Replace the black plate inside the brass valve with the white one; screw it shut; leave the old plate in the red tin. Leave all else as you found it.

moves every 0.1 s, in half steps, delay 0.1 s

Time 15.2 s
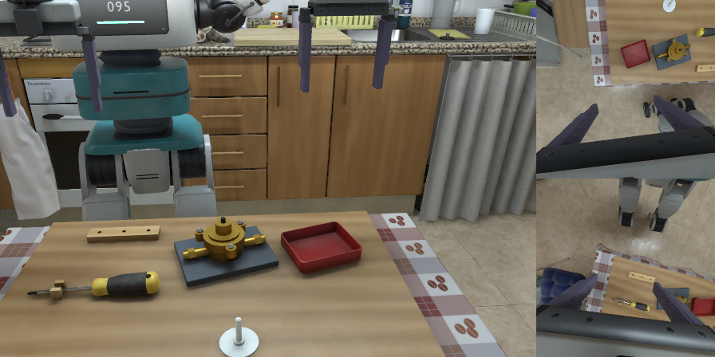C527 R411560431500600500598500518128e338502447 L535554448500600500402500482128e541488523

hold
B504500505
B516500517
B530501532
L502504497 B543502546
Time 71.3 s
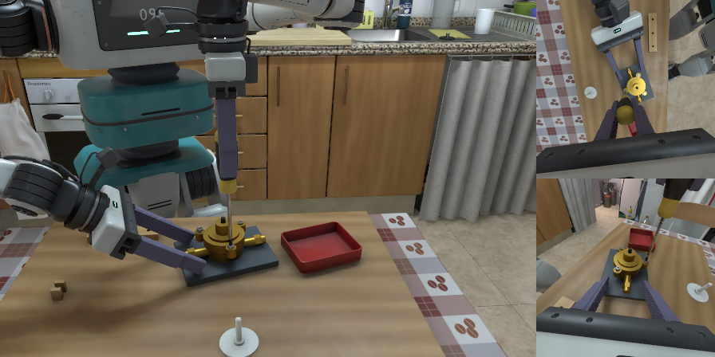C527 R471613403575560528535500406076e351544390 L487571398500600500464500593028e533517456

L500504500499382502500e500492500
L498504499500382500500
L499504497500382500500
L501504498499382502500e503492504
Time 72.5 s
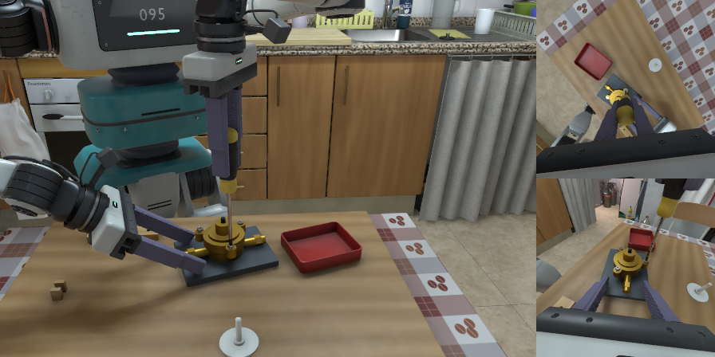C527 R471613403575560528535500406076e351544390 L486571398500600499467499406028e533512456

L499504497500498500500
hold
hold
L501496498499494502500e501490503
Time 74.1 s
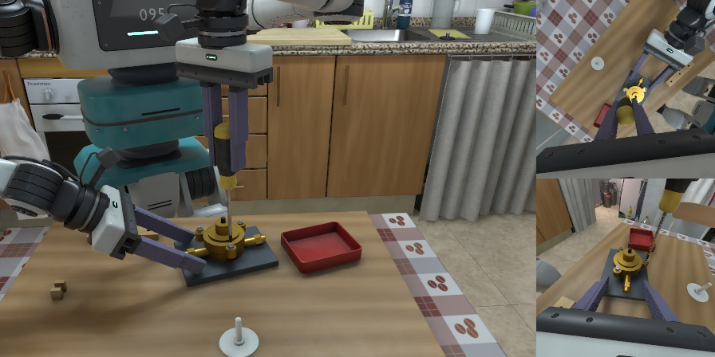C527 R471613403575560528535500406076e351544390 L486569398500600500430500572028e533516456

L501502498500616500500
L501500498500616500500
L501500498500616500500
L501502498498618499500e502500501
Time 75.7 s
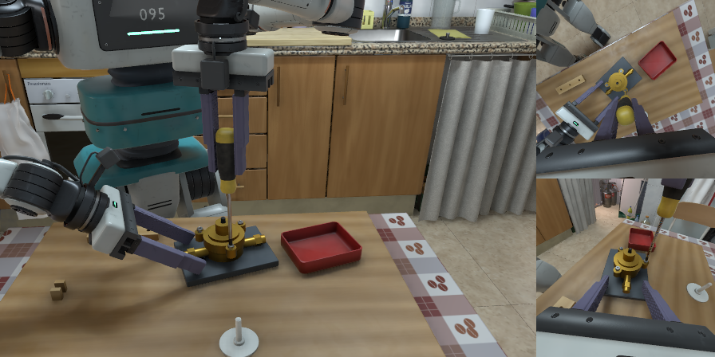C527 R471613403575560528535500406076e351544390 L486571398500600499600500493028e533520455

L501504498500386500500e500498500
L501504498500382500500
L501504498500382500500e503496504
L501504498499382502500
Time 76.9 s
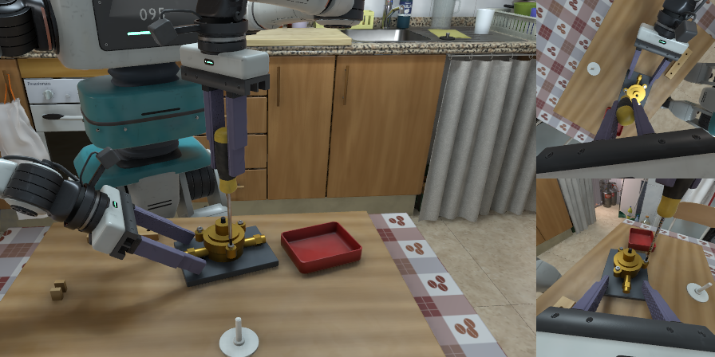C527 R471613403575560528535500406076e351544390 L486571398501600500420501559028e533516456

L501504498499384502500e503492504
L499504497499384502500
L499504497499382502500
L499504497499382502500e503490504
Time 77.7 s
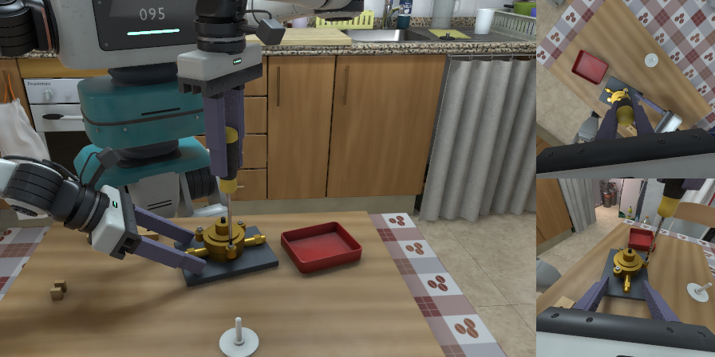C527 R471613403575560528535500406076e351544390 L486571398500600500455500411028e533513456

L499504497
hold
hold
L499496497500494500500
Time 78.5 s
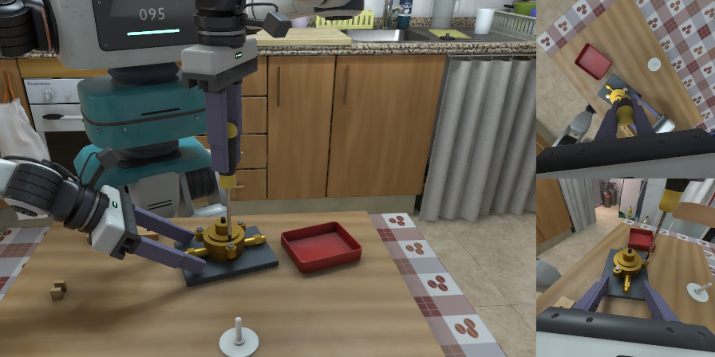C527 R471613403575560528535500406076e351544390 L486569398499600500445499417028e533513456

L501500498501614498500
L500500500501616498500e498504499
L501500498500616500500
L501502498500616500500
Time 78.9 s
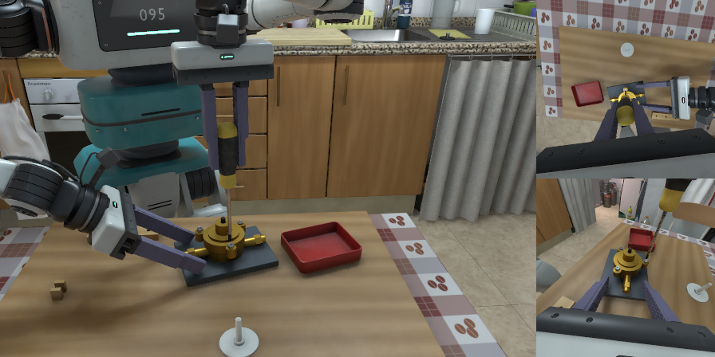C527 R471613403575560528535500406076e351544390 L486569398500600500401500490028e533515456

L501502498500618500500e499506497
L501502498499618497500
L501500498498616499500
L501500498500616500500e502506501
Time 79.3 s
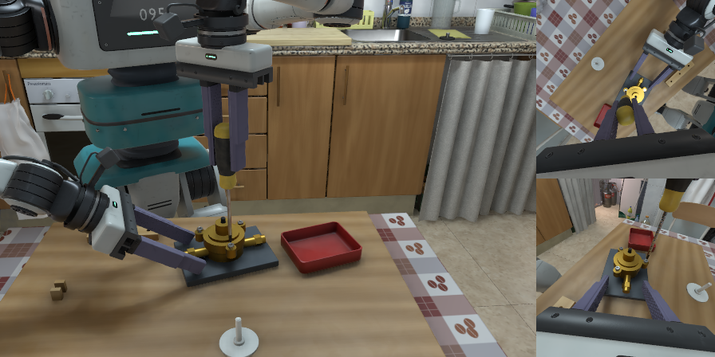C527 R471613403575560528535500406076e351544390 L486569398500600499423501563028e533516456

L501502498501616498500
L501502498501618498500e498500499
L501500498500618500500
L501500498500616500500
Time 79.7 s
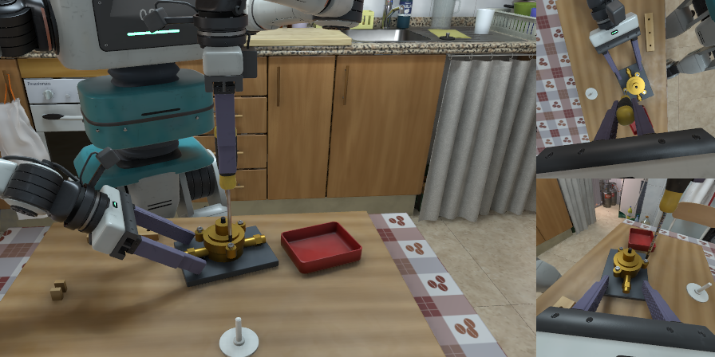C527 R471613403575560528535500406076e351544390 L486569398500600500513500599028e533517455

L501502498500616500500
L499500497500618500500e500502500
L498500499500618500500
L500502500500616500500
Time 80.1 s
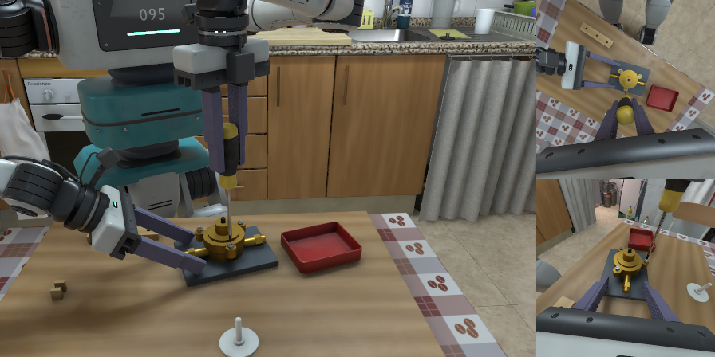C527 R471613403575560528535500406076e351544390 L486569398500600500579500561028e532518455

L501502498500616500500e500500500
L499500497500612500500
L499500497500598500500
L500510500500558500500
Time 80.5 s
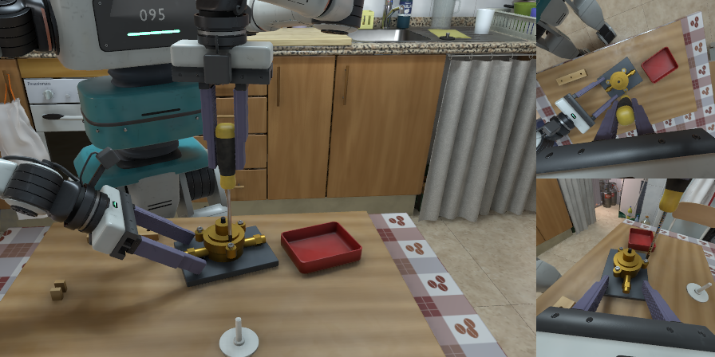C527 R471613403575560528535500406076e351544390 L486569398500600500598500480028e532519455

L501516498500514500500
L501510498500462500500
L501504498500422500500
L501504498500398500500e503492504
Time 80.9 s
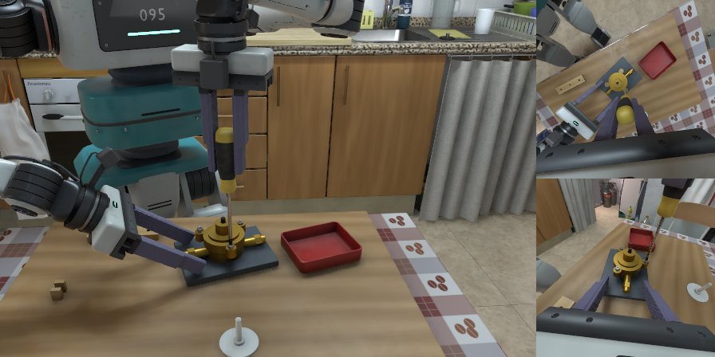C527 R471613403575560528535500406076e351544390 L486571398500600499599500484028e532520455

L501504498499386502500
L501504498499382502500
L501504498500382500500
L501504498502382501500e503496504
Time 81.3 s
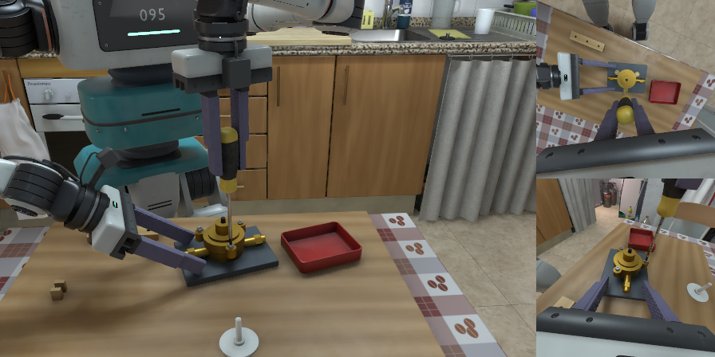C527 R471613403575560528535500406076e351544390 L486571398500600499569500573028e532519455

L500504500499382502500
L500504500499382502500
L501504498501384503500
L501504498501384503500e500494500
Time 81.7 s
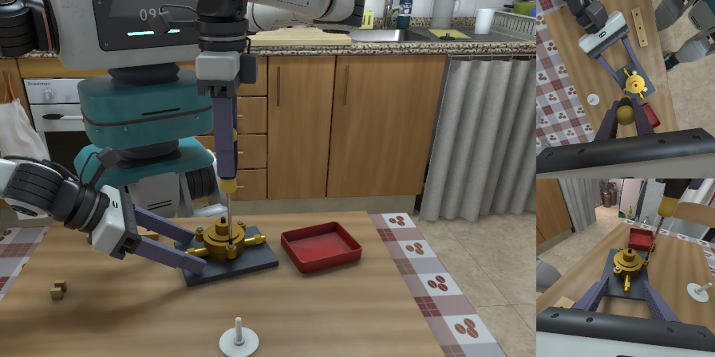C527 R471613403575560528535500406076e351544390 L487571398500600499497501600028e533519455

L498504499500382500500
L498504499500382500500
L500504500499384502500
L501504498499384502500e504494504
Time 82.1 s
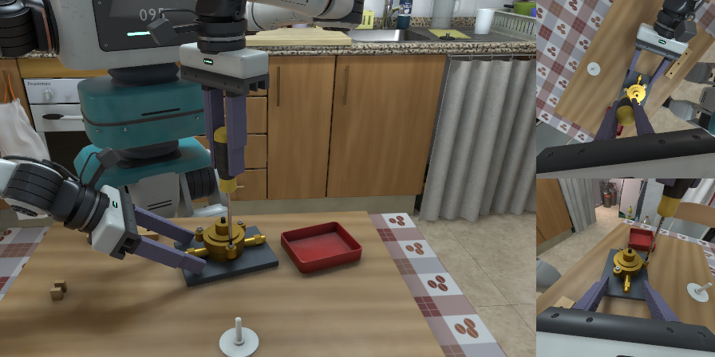C527 R471613403575560528535500406076e351544390 L486571398501600499414501551028e533518455

L501504498501382503500
L501504498501382503500
L500504500500384500500e503496504
L500504500500384500500
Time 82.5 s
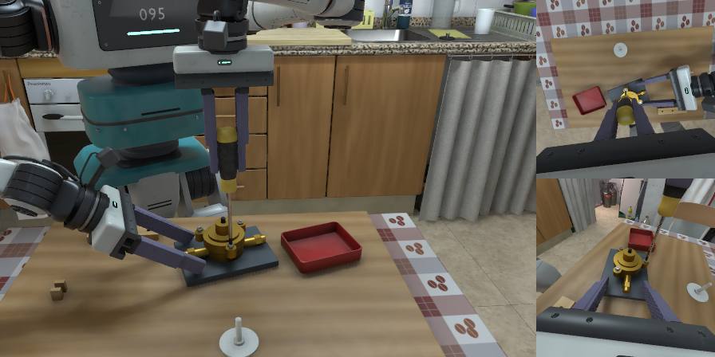C527 R471613403575560528535500406076e351544390 L486571398500600500403500475028e533517456

L500504500500384500500e501492503
L501504498501390503500
L501504498501406503500
L501504498500444500500
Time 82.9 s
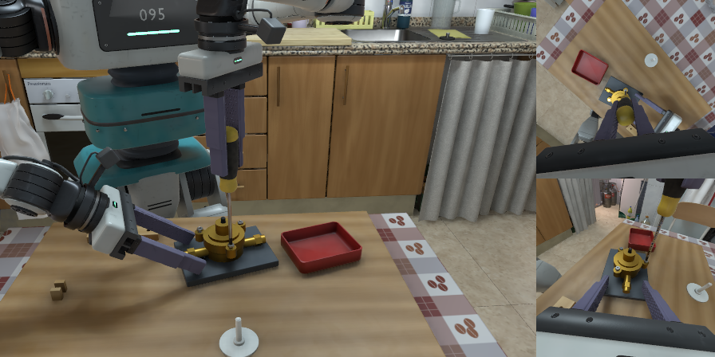C527 R471613403575560528535500406076e351544390 L486571398500600499462499407028e533515456

L500504500500482500500
hold
hold
L501496498502496501500
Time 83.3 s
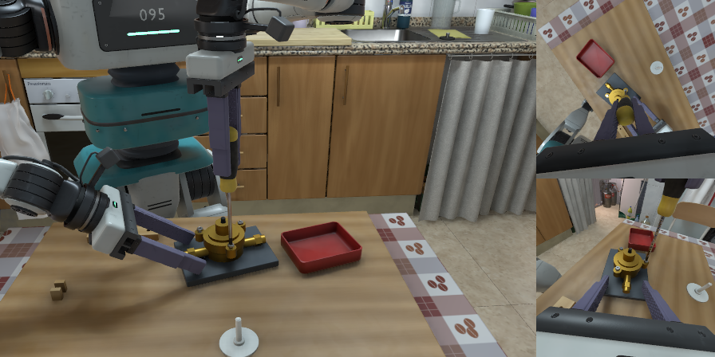C527 R471613403575560528535500406076e351544390 L486571398500600499470499404028e533515456

L499488497502498501500
L499488497500536500500e497486501
L501494498498582499500
L503498499500606500500
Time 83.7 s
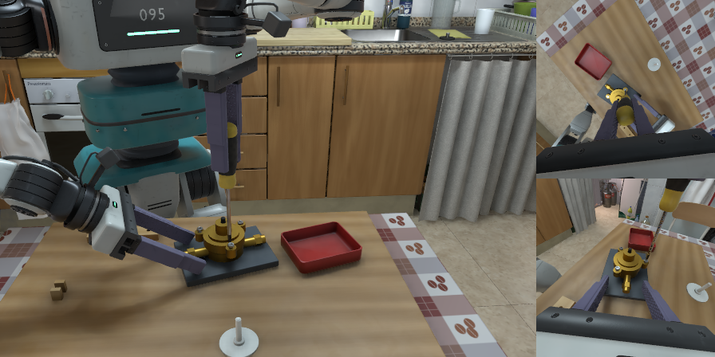C527 R471613403575560528535500406076e351544390 L486569398500600499453499412028e533513456

L503502499501614498500
L501502498501616498500
L500500500501616498500e500504500
L501500498500616500500
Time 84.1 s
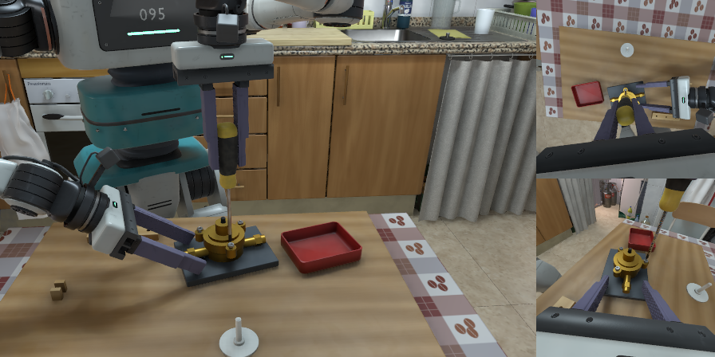C527 R471613403575560528535500406076e351544390 L486569398500600500400500490028e533516456

L501500498500616500500
L501502498500616500500e500502500
L501502498500618500500
L501500498500618500500
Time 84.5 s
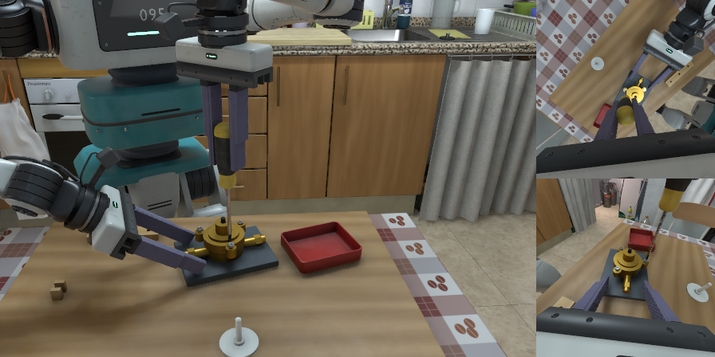C527 R471613403575560528535500406076e351544390 L486569398500600500422500563028e533517455

L501502498501616498500
L501502498499616497500e500500500
L501500498498618499500
L501500498500618500500
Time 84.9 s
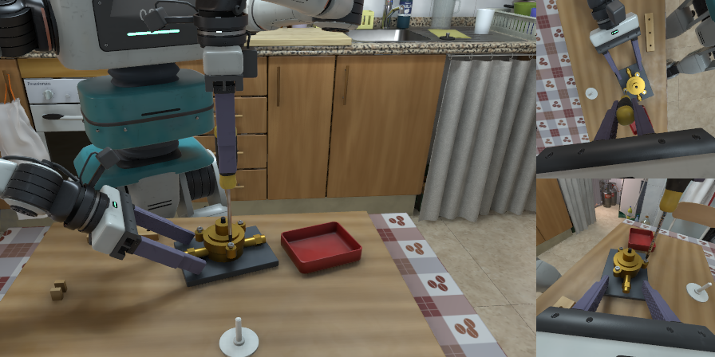C527 R471613403575560528535500406076e351544390 L487569398500600499513501599028e533518455

L501500498500616500500
L499502497500616500500e500502500
L499502497500618500500
L499500497500618500500
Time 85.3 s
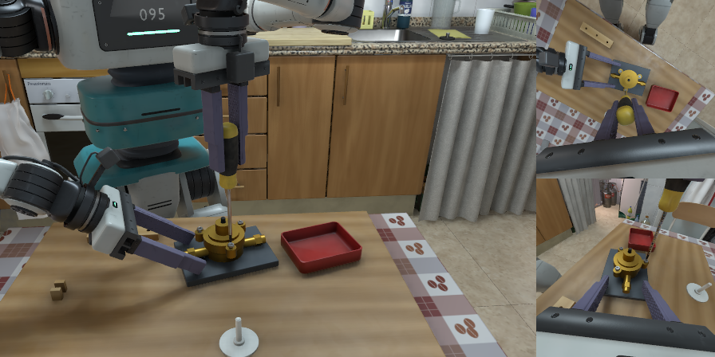C527 R471613403575560528535500406076e351544390 L487569398500600499579500561028e533519455

L500500500500616500500e497500496
L500500500501610498500
L501502498500598500500
L501510498500560500500
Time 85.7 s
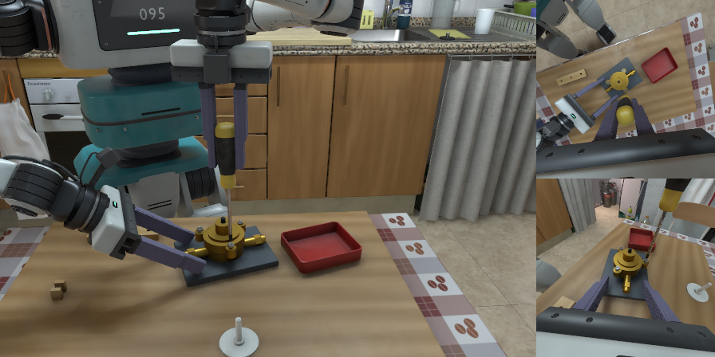C527 R471613403575560528535500406076e351544390 L486569398500600500596500472028e532520455

L501514498500514500500
L500512500500474500500
L501506498500442500500e500498500
L501504498500412500500
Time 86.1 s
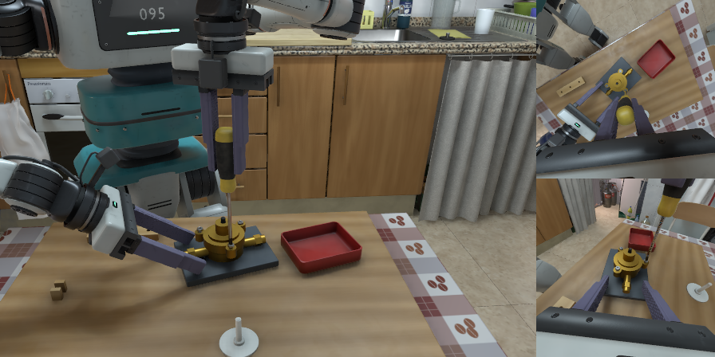C527 R471613403575560528535500406076e351544390 L486571398500600499598500478028e532521455

L501504498500392500500
L501504498500384500500e503496504
L501504498499382502500
L501504498499380502500
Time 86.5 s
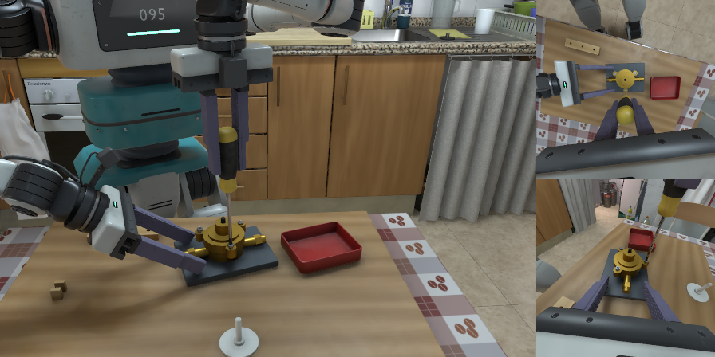C527 R471613403575560528535500406076e351544390 L486571398500600499577500564028e533520455

L501504498502380501500e503496504
L501504498502382501500
L498504499500382500500
L498504499500382500500
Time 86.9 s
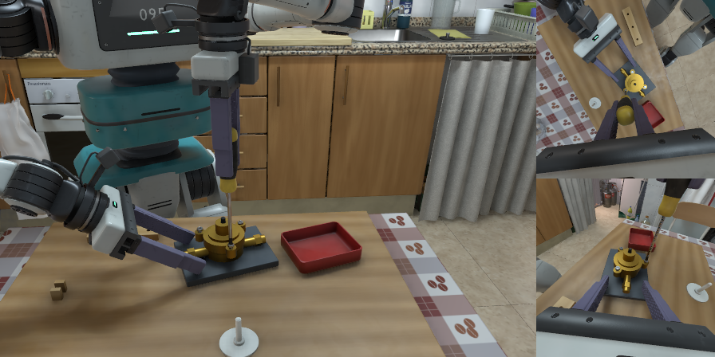C527 R471613403575560528535500406076e351544390 L487571398500600500497500600028e532519455

L498504499499382502500e504494504
L499504497499382502500
L499504497499386502500
L499504497499402502500
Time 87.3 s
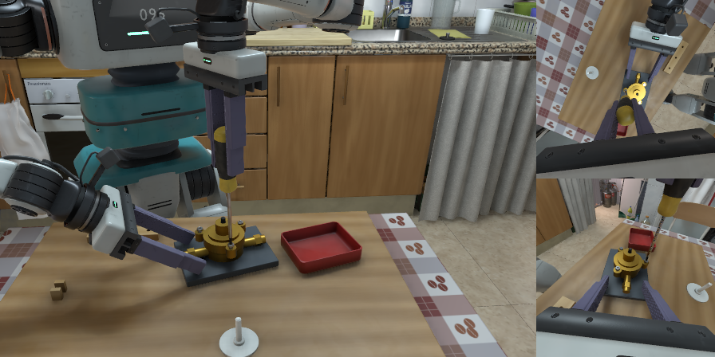C527 R471613403575560528535500406076e351544390 L486571398501600500420501561028e532518455

L499504497499426502500
L499504497499458502500
hold
hold
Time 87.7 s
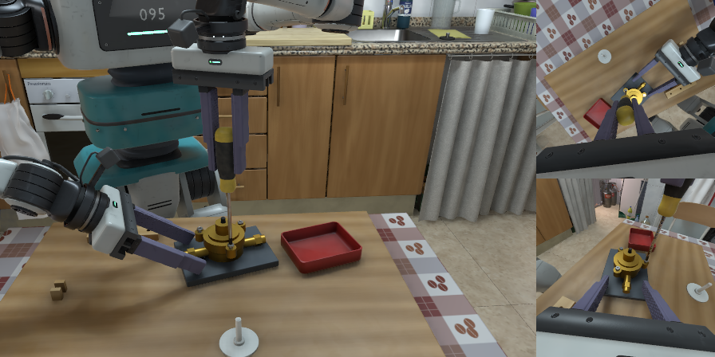C527 R471613403575560528535500406076e351544390 L486571398501600500404501529028e532518455

hold
L501500498499452502500e504492504
L500494500499404502500
L500488500499388502500
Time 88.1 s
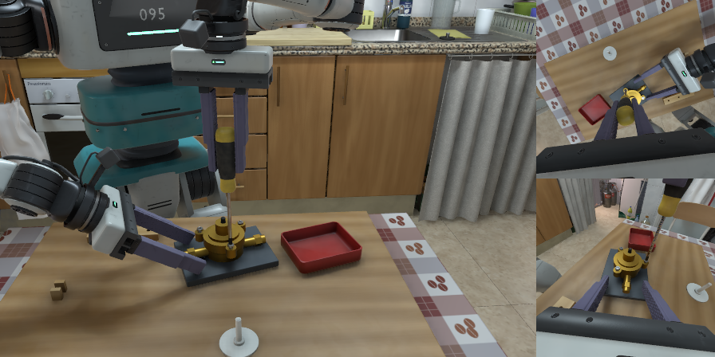C527 R471613403575560528535500406076e351544390 L486571398500600500400500504028e533518455

L500484500500402500500
L504490500500472500500e501488503
L508496502500548500500e506496505
L515498505500588500500e512502508
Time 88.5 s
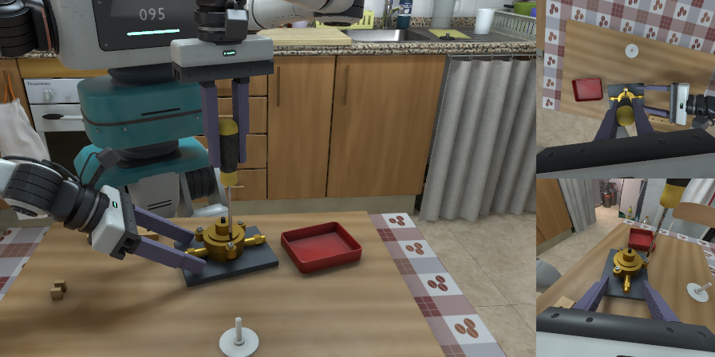C527 R471613403575560528535500406076e351544390 L487568398500600499404500471028e533516456

L518498509500600500500e513502509
L519500516501604498500
L521500521501606498500
L520500528501606498500e523494521
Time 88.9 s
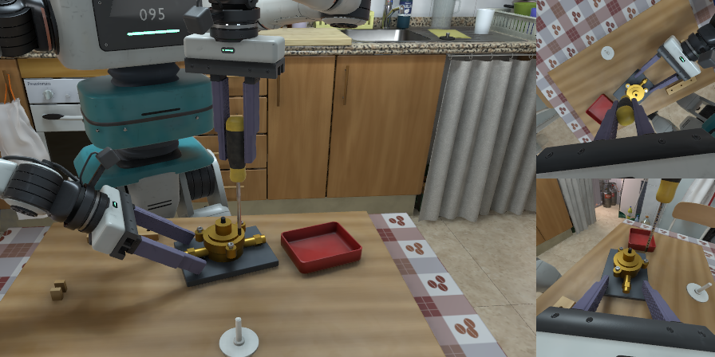C527 R471613403575560528535500406076e351544390 L491568402500600499412501548028e538517459

L515500532503604499500e525484526
L508500533502606501500e522494522
L502504532500606500500e521506520
L496506531500606500500e513508511
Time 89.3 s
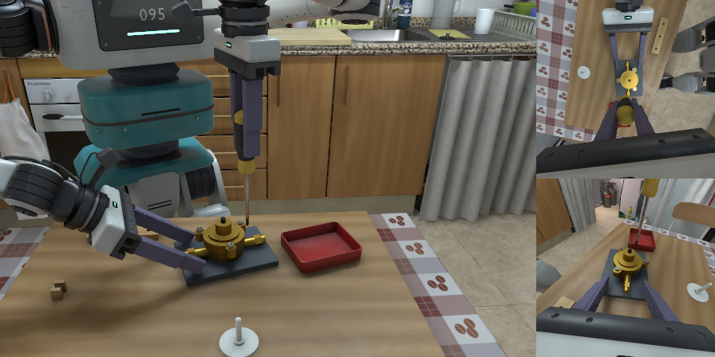C527 R471613403575560528535500406076e351544390 L493568410500600499474501597028e543516464

L490506529501606498500
L487506522501606498500e503498504
L487506516502604501500e504488506
L490504511502604501500e503496504
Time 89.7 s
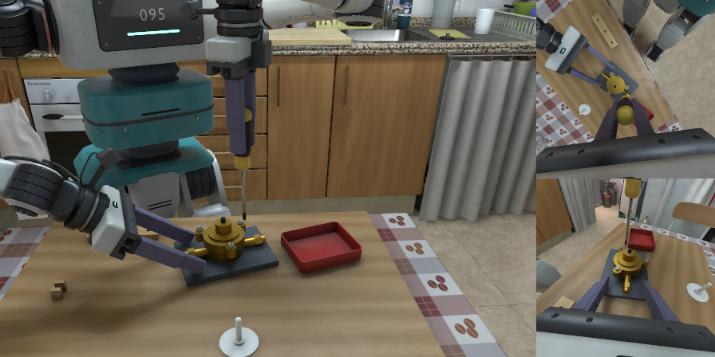C527 R471613403575560528535500406076e351544390 L491569415501600499544500590028e544517465

L493502505500604500500e499508497
L495502502500598500500e499508497
L498500499500582500500
L501500498500548500500
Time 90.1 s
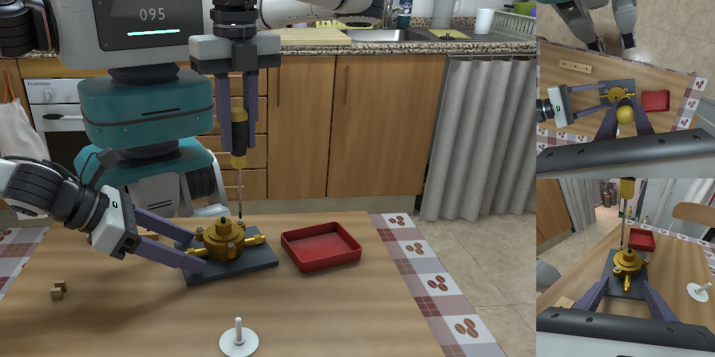C527 R471613403575560528535500406076e351544390 L489569416500600500596500529028e544517465

L501500498500516500500
hold
L501500498500500500500
hold
L501502498
L501506498
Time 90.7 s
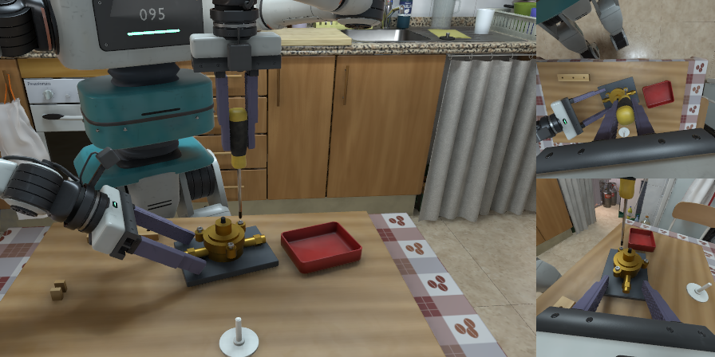C527 R471613403575560528535500406076e351544390 L489569416500600499598500521028e544517465

L500510500
L500512500
L501514498500492500500
L501508498500452500500
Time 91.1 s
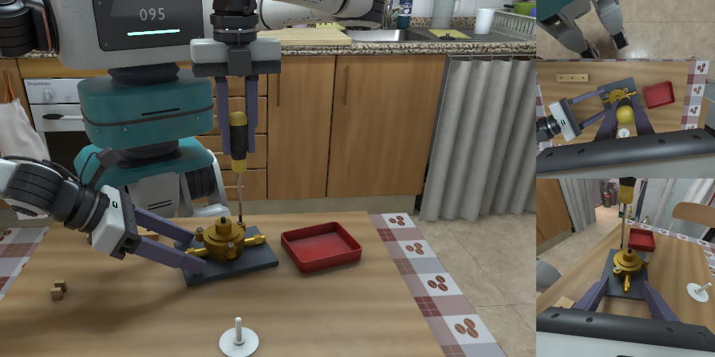C527 R471613403575560528535500406076e351544390 L489571416500600499597500522028e544518465

L501506498500408500500
L501506498500388500500e501490503
L501506498500382500500
L503506499499382502500
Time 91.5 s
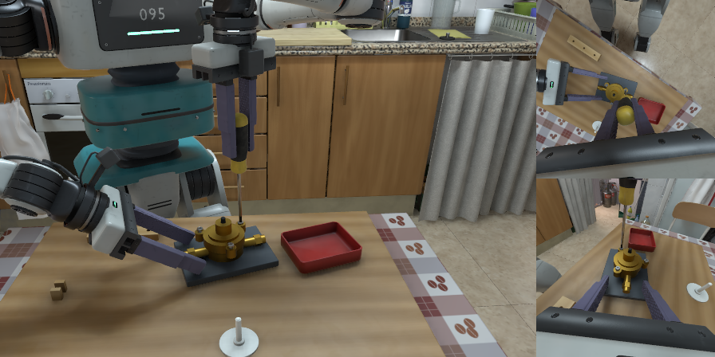C527 R471613403575560528535500406076e351544390 L489572416500600500552500586028e544517466

L503506499499382502500e504490506
L500506500500382500500
L500506500500382500500
L500506500500382500500e499490502
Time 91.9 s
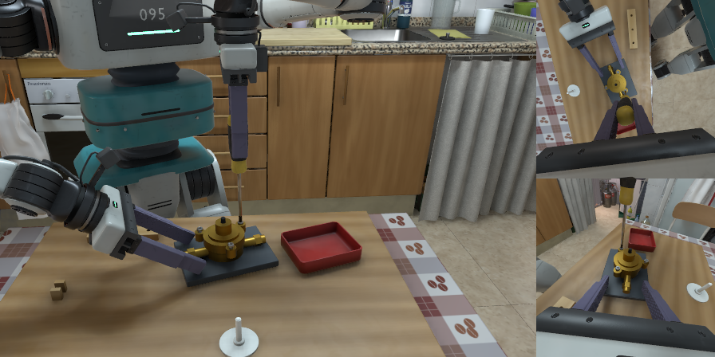C527 R471613403575560528535500406076e351544390 L490572416500600499476501597028e545515466

L501506498502382501500
L501506498502382501500e500484504
L500506500500382500500
L498506499500382500500
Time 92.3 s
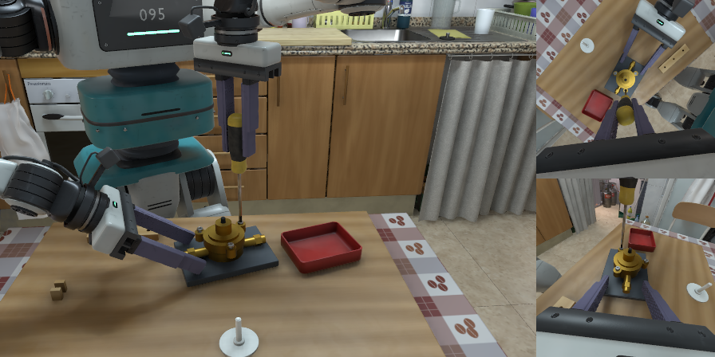C527 R471613403575560528535500406076e351544390 L490572416500600500409500542028e544512467

L498506499500382500500
L501506498500382500500e498482504
L501506498499382502500
L501506498499382502500
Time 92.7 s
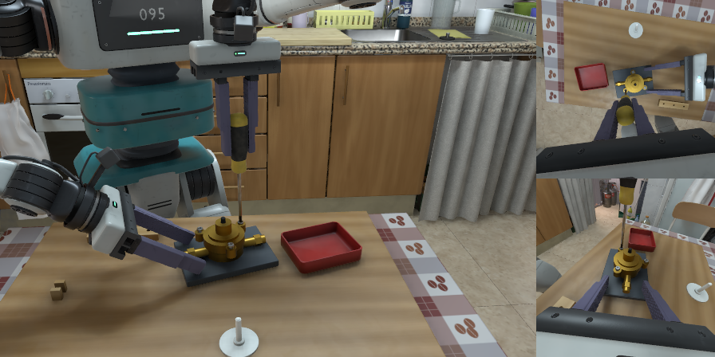C527 R471613403575560528535500406076e351544390 L489571416500600500416500445028e544508468

R496520500 L499504497500392500500e495482502
L499496497500434500500
L500488500500484500500
L500488500500536500500
